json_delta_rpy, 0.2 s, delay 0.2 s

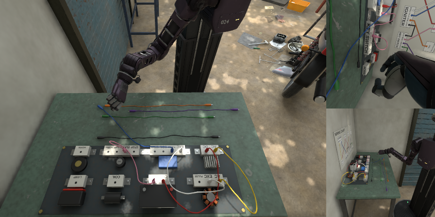R 280 -602 110, 5 -82 -56, 100 1 8, 9, tips 14 24 91, 15 55 91, 5 37 62, -8 34 56, -18 33 50. Base. Camera 704 -507 636, -54 17 -83, 31 95 0

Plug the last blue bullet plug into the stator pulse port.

{"arm": {"position": {"x": -27.8, "y": -23.3, "z": -15.4}, "rotation": {"roll": 1.3, "pitch": 0.8, "yaw": -10.0}}}
